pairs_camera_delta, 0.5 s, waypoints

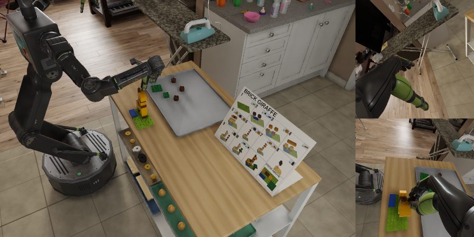R -174 -160 1436, -31 76 57, -1 -61 80, 6, tips 14 37 124, 24 59 125, 6 57 125, -10 43 56, -22 42 51. L -577 -720 1833, 0 73 69, -76 44 -47, 96, tips 15 12 123, 21 -106 124, 4 -106 125, -13 -107 122, -28 -104 102. Base. Camera 1070, 0 -73 -69

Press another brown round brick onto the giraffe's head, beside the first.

R: position x=+0 y=+1 z=+1 grip=-6 thumb thumb_x=+3 thumb_y=+16 thumb_z=-6 index index_x=-3 index_y=-11 index_z=-5 middle middle_x=+0 middle_y=-6 middle_z=-3 ring ring_x=+0 ring_y=+0 ring_z=+0 little little_x=+1 little_y=+0 little_z=+1 | L: position x=+0 y=+0 z=+0 rotation rx=-0.1 ry=+0.0 rz=+0.0 | base forward=+0 left=+0 turn_left=+0.0
